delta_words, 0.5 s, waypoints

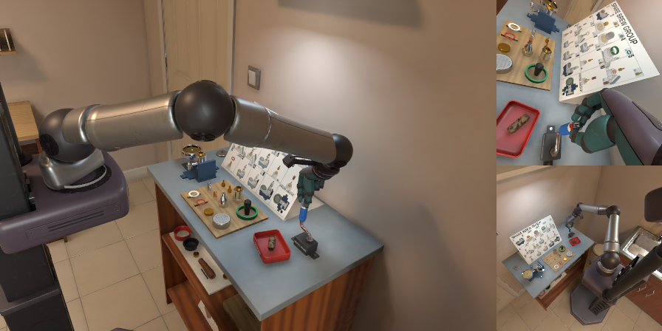R 195 557 790, 0 100 -7, -11 7 99, 12, tips 15 34 124, 23 61 125, 6 61 124, -10 42 56, -22 42 51. Base. Camera 713, 3 49 87, 100 -6 0

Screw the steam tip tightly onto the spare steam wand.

R down 2 away 1 cw 69 close 12t501512496i499496499m500497499r500500500l500500500 B500500500
